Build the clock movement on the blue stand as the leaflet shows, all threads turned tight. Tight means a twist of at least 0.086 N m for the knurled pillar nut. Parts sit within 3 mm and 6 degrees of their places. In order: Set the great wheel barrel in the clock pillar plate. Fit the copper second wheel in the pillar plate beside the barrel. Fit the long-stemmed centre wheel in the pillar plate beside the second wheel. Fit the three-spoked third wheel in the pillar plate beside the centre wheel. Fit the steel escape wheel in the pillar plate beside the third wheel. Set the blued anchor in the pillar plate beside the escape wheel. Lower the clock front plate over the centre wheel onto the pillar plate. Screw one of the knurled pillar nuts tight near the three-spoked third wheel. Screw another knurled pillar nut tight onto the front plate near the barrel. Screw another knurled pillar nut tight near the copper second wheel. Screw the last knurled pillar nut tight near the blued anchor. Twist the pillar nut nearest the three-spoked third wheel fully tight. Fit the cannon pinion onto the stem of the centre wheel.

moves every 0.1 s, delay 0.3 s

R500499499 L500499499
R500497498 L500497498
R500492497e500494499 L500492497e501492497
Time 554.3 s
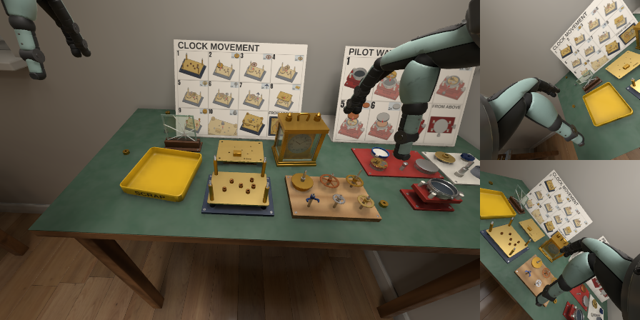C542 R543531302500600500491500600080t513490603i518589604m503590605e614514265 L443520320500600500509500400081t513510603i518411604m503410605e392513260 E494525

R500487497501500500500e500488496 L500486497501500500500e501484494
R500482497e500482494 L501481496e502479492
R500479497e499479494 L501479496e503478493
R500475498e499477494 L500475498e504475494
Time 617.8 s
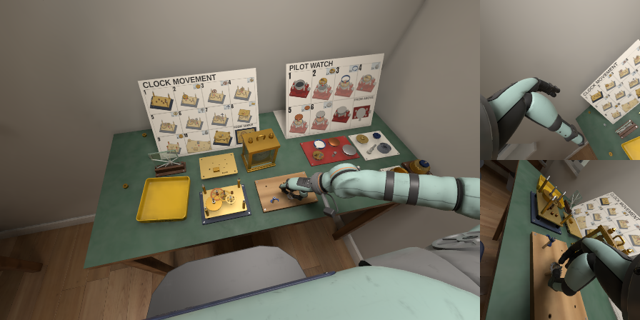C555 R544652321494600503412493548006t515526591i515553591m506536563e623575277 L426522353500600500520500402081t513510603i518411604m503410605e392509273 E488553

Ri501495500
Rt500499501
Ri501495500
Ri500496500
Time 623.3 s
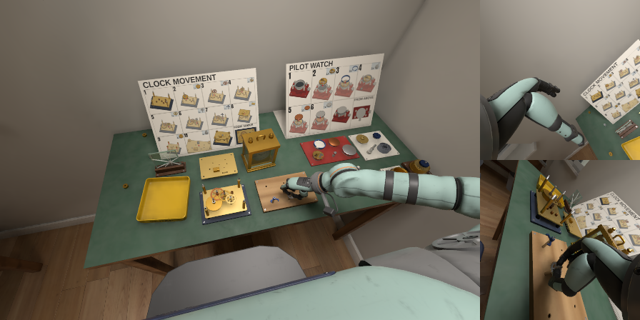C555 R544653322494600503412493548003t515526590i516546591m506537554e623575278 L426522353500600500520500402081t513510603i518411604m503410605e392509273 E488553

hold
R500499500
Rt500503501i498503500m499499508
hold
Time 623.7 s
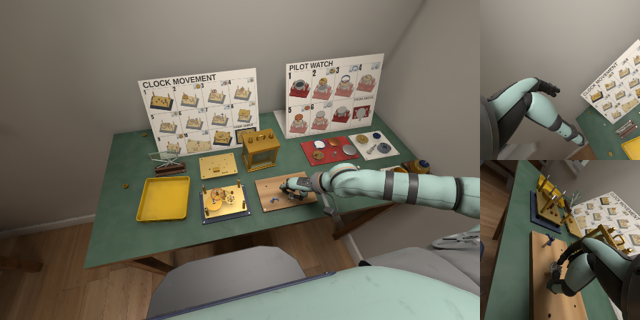C555 R544653322494600503412493548008t515523589i516549591m506537554e623575278 L426522353500600500520500402081t513510603i518411604m503410605e392509273 E488553

Rt500504501i499499501
R500499499t500504501i500496501
Rt500504500
Rt500500499i500499499
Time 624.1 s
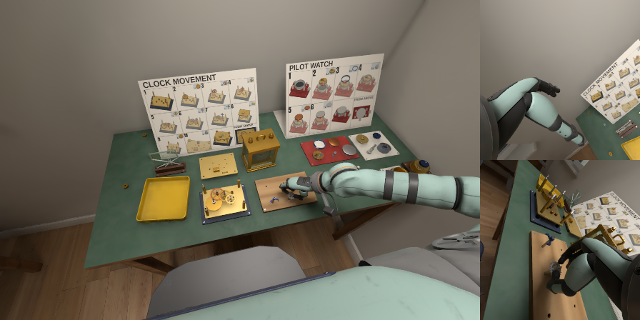C555 R544653322494600503412493548008t515524590i515552591m505536560e623575278 L426522353500600500520500402081t513510603i518411604m503410605e392509273 E488553

Rt500502498i501496497m500500499
Rm500500498
Rt501503499m500500497
Rt500503499i500497499
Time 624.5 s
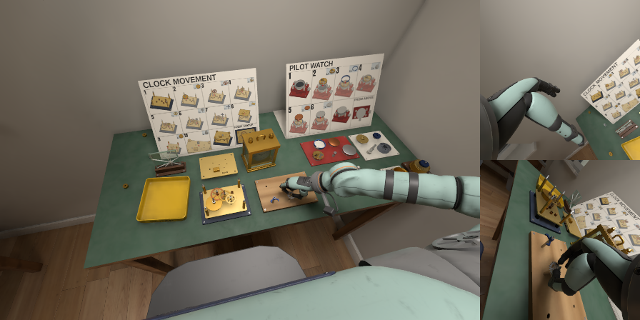C555 R544652322494600503412493548005t515526591i515552593m505536562e623575278 L426522353500600500520500402081t513510603i518411604m503410605e393509273 E488553

Rt500503500m500500497
Rt500504499i500497499
Rt501504499i501496499m500500497
Rt501505499i501495499
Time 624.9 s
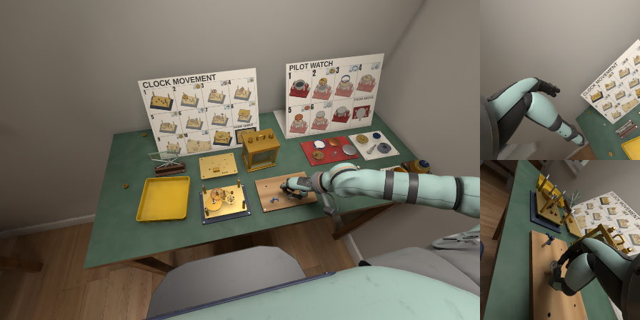C555 R544653322494600503412493548002t515528589i516548590m505536559e623575278 L426522353500600500520500402081t513510603i518411604m503410605e392509273 E488553

Rt501506498i501495498m500500497
R500498499t501507498i501494498
Ri501493497
R499498499t501507497m500501499
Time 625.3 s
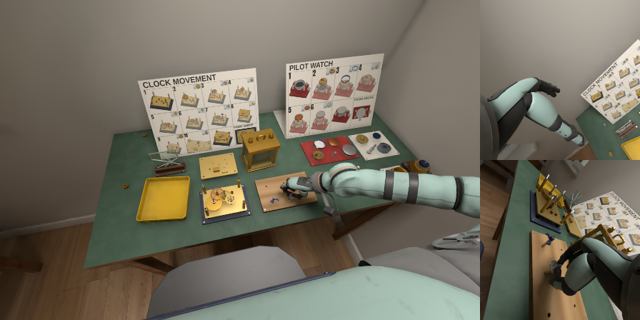C555 R544653322494600503412493548000t515529589i516547590m505536556e623575278 L426522353500600500520500402081t513510603i518411604m503410605e392509273 E488553

hold
Rt501508497
hold
hold
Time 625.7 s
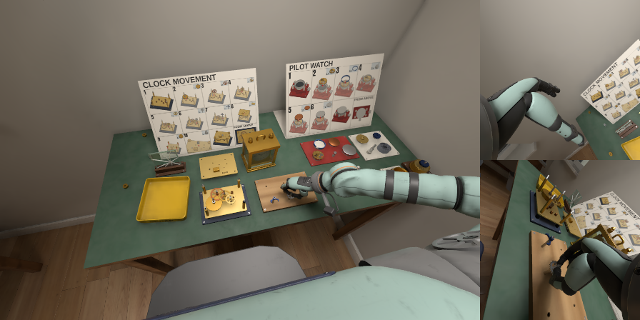C555 R544652322494600503412493548000t515529590i516547591m505537554e623575278 L426522353500600500520500402081t513510603i518411604m503410605e392509273 E488553

hold
R499489499
R499477499
R496466499
R490459498
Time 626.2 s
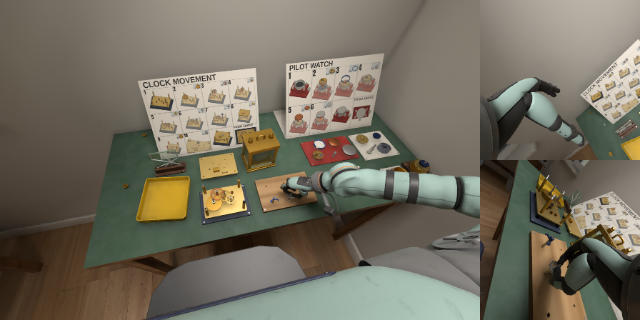C555 R544652322494600503412493548000t515529590i516547591m505537553e623575278 L426522353500600500520500402081t513510603i518411604m503410605e392509273 E488553

R478459498
R466465498
R456476499
R451486498
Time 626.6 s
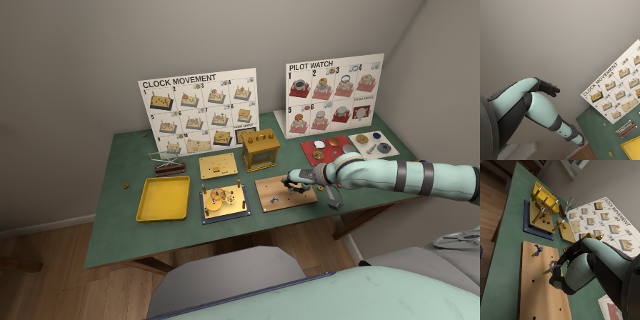C555 R543642322494600503412493548000t515529590i516547591m505537553e625567279 L426522353500600500520500402081t513510603i518411604m503410605e392509273 E488553

R448494498
R448498498
R452500498
R457501497
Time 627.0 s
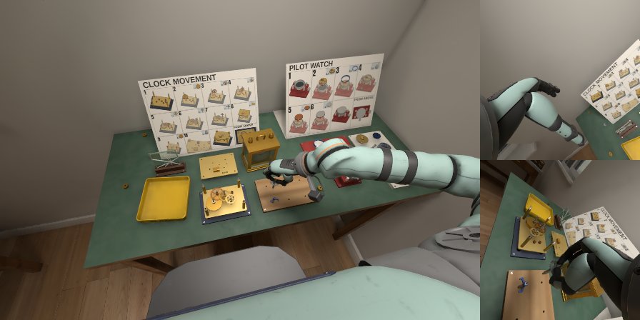C555 R525629322494600503412493548000t515529590i516547591m505537553e617575288 L426522353500600500520500402081t513510603i518411604m503410605e392509273 E488553

R466502497
R476505498
R487509498
R495512499
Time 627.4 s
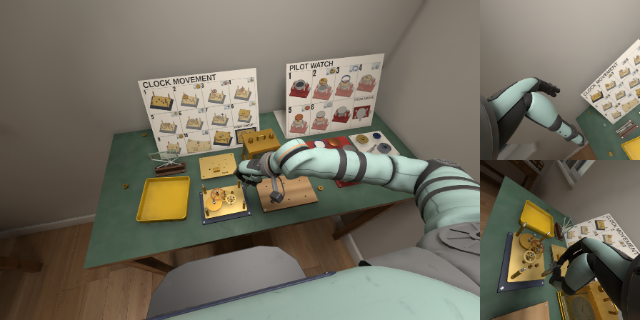C555 R504629321494600503412493548000t515529590i516547591m505537553e600589299 L426522352500600500520500402081t513510603i518411604m503410605e393509273 E488553

R499511499
R500508499
R501505499
R501502499
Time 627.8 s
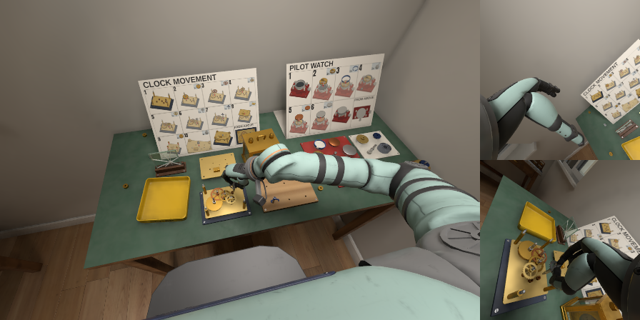C555 R497633321494600503412493548000t515529590i516547591m505537553e593594300 L426522352500600500520500402081t513510603i518411604m503410605e393509273 E488553

R500500499
hold
hold
hold
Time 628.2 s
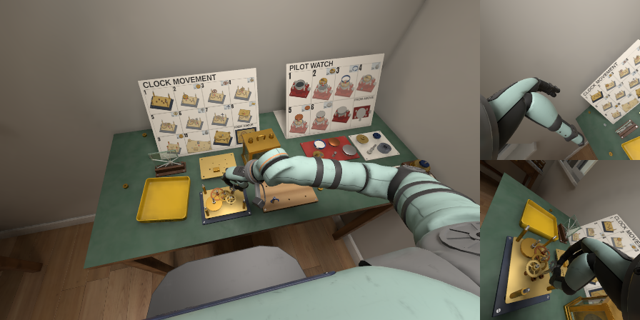C555 R496636321494600503412493548000t515529590i516547591m505537553e593595299 L426522352500600500520500402081t513510603i518411604m503410605e393509273 E488553

hold
hold
hold
R501499499
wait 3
R501501499
R501505499
R500507499501500500500
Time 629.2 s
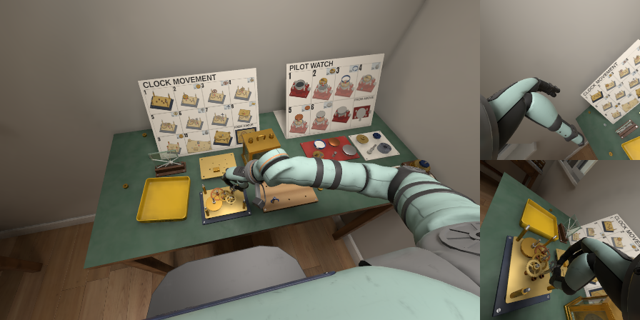C555 R497636321494600503412493548000t515529590i516547591m505537553e593595298 L426522352500600500520500402081t513510603i518411604m503410605e393509273 E488553

R500508499501500499500
R501508499501500499500
R500508499501500499500
R500508499
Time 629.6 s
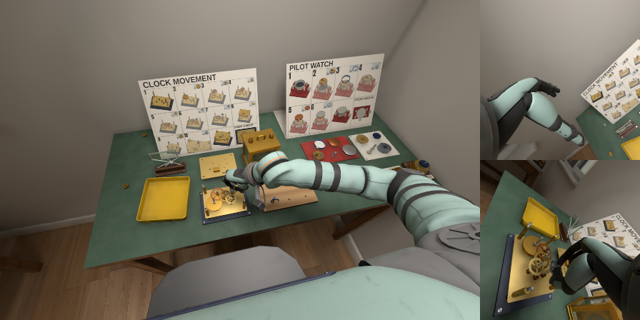C555 R497639321494600503412493548000t515529590i516547591m505537553e593596298 L426522352500600500520500402081t513510603i518411604m503410605e393509273 E488553

R500508499501500500500
R500507499
R501506499
R501504499
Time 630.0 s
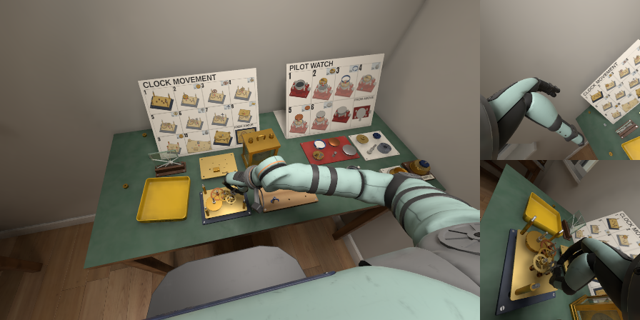C555 R497643321495600505412494548000t515529590i516547591m505537553e592598296 L426522352500600500520500402081t513510603i518411604m503410605e393509273 E488553

R500502499
R500501499
hold
hold
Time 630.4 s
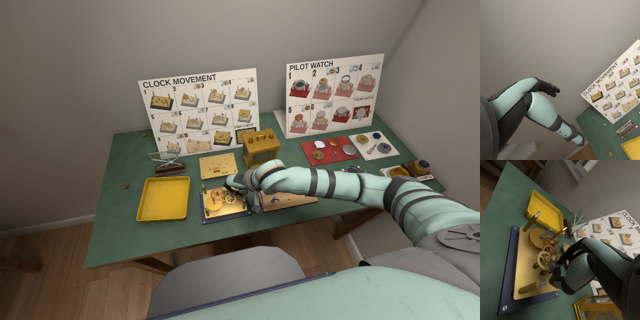C555 R497646321495600505412493547000t515529590i516547591m505537553e592600295 L426522352500600500520500402081t513510603i518411604m503410605e393509273 E488553

Rt501506497i501495497m500501499
Rt500502499i500498499m500500499
Rt500499500i500501500m500499500
Rt500498500i500501500m500499501
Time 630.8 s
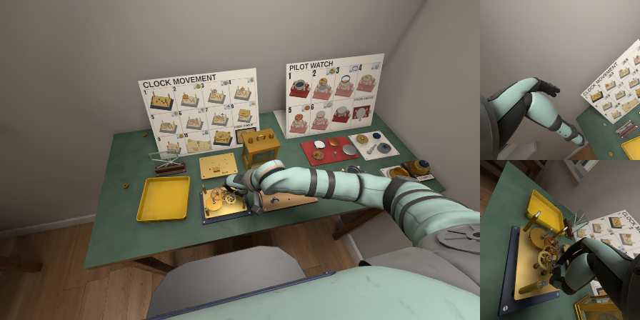C555 R497647321495600505412493547000t515529590i516547591m505537553e592600295 L426522353500600500520500402081t513510603i518411604m503410605e393509273 E488553

Rt500498500i500502500
Rt500497500i500503500
Rt500496501i500504500
Rt500496501
Rt500496501
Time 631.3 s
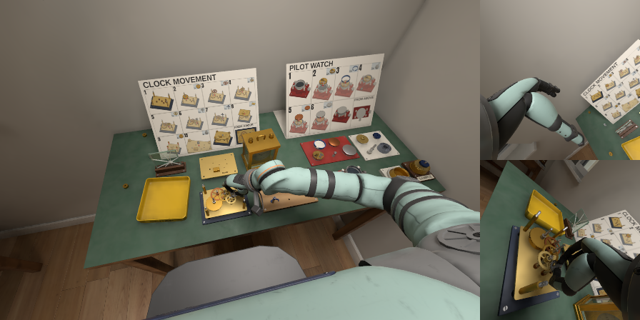C555 R497647321495600505412493547002t515528590i516548591m505537553e592600295 L426522353500600500520500402081t513510603i518411604m503410605e393509273 E488553

Ri499501500
R500497499t500500501i499502501m500500509
R501488499t500502500i500499500m500500508
R503479499t500505499i500496499m500500505
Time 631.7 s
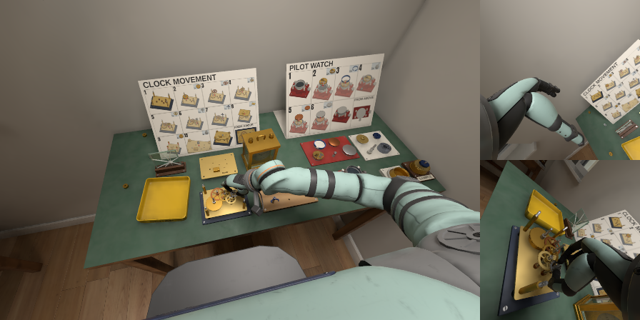C555 R497647321495600505412493547006t515525590i516552591m505537554e592600295 L426522353500600500520500402081t513510603i518411604m503410605e393509273 E488553

R512474498500498500500t501506497i501494497m500500498
R523473497500496500500t500500501i500501500m500500502
R537480496499493501500t500498501m500500502
R547489495498489501500i499504502m500500502
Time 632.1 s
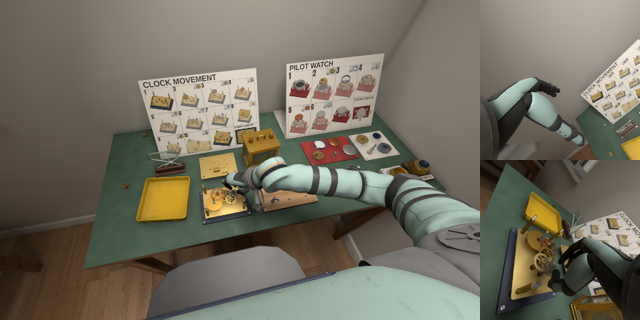C555 R497643321495600505412493548007t515525590i515552592m505536561e593598296 L426522352500600500520500402081t513510603i518411604m503410605e393509273 E488553

R550496495499488500500m500501501
R547500495499489500500
R537504496499493500500
R525508498499496500500
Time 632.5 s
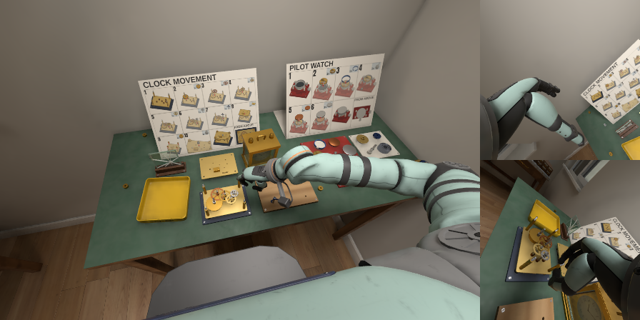C555 R512634320494600504408493538005t515526590i515552591m505536562e608584294 L426522352500600500520500402081t513510603i518411604m503410605e393509273 E488553

R513513498
R505515498
R501513499
R500510499
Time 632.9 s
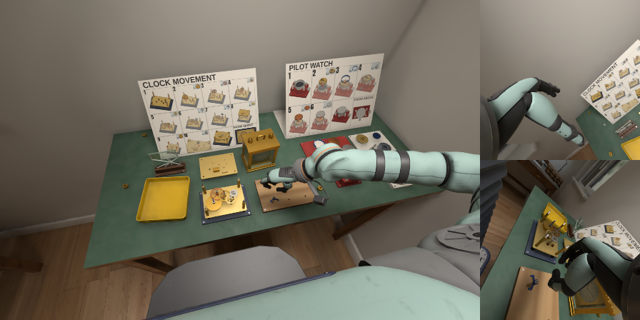C555 R528636319493600502404493527006t515526590i515553592m505537562e618571289 L426522353500600500520500402081t513510603i518411604m503410605e392509273 E488553

R499505499
R499501498
R500500499
hold
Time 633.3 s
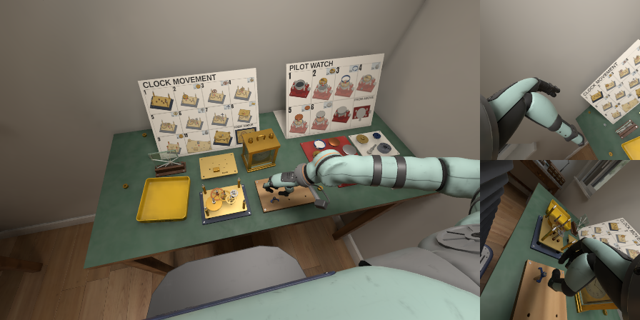C555 R530642318493600502404493526006t515526590i515553592m505537562e618573288 L426522353500600500520500402081t513510603i518411604m503410605e393509273 E488553

hold
hold
hold
R500502499
R501505499
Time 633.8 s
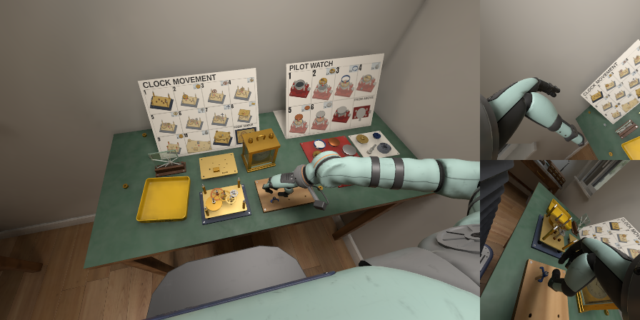C555 R529643318493600502404493526006t515526590i515553592m505537562e618574288 L426522353500600500520500402081t513510603i518411604m503410605e392509273 E488553

R501509499
R500512499
R500512499500499500500
R501511499
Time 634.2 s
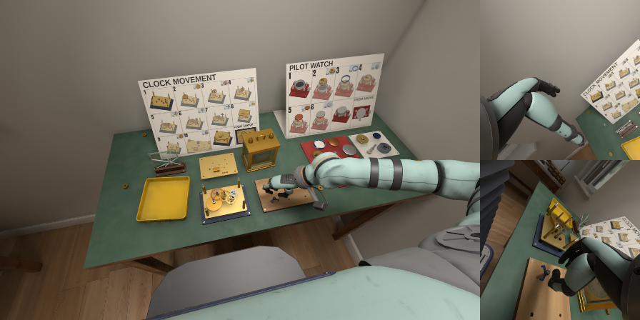C555 R530645318493600502404493527006t515526590i515553592m505537562e618575288 L426522353500600500520500402081t513510603i518411604m503410605e392509273 E488553

R500509499
R499506499
R500504499
R500502499
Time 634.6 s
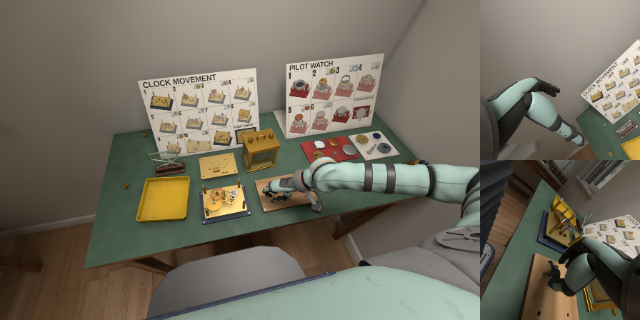C555 R530651318493600501404493526006t515526590i515553592m505537562e617578287 L426522353500600500520500402081t513510603i518411604m503410605e392509273 E488553

hold
Rt500500501
Rt500503501i500497500
Rt500505501i501495500
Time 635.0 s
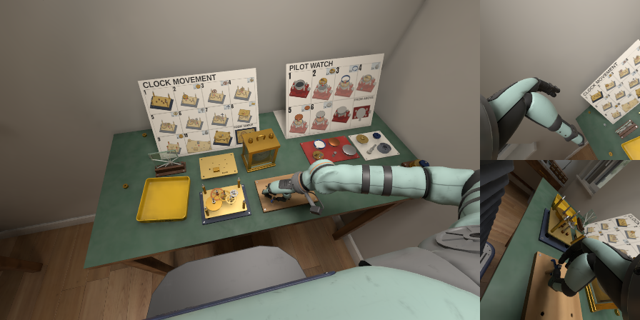C555 R530653318493600501404493526006t515526590i515553592m505537562e616579287 L426522353500600500520500402081t513510603i518411604m503410605e392509273 E488553

Rt500504501i501495500
Rt500497501i501495500
Rt500497500i500499499
Rt500500499i500498498
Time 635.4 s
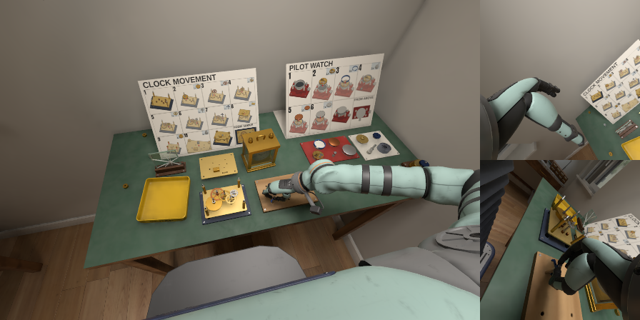C555 R530653319493600501404493526003t515528590i515551592m505537562e616579287 L426522353500600500520500402081t513510603i518411604m503410605e392509273 E488553

Rt501504498i501497497m500500497
Rt501505498i501495497
Rt501504499
R500499499t500504499i500495498m500500497
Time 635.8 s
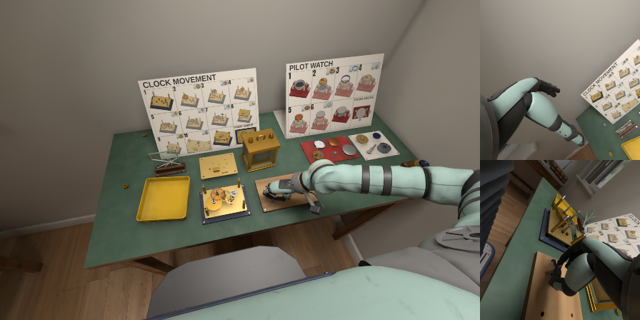C555 R530653319493600501404493526002t514528589i516548591m505537562e616579287 L426522353500600500520500402081t513510603i518411604m503410605e393509273 E488553

hold
Rt500504500m500500497
Rt501504499
R500498499t501505499i501495498m500500498
